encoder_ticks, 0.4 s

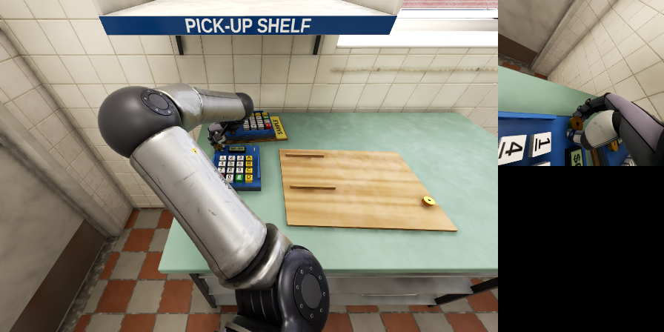R joints 130 6 -74 104 94 -62 -95, 378 -513 40, 0 0 -100, 94 -34 0, 19, tips 13 24 104, 20 55 105, 5 55 105, -9 35 48. Torso joints 583. Base. Head -67 45. Camera 82 -77 459, 28 -65 -70, -92 -39 0
3522,2120,1205,3226,3117,1342,967,19,13,24,104,20,55,105,5,55,105,-9,35,48,583,0,0,2048,1286,2555

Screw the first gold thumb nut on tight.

3418,1957,1179,3298,3090,1553,1501,3,15,38,100,19,49,103,5,48,103,-9,36,47,582,0,0,2048,1287,2555
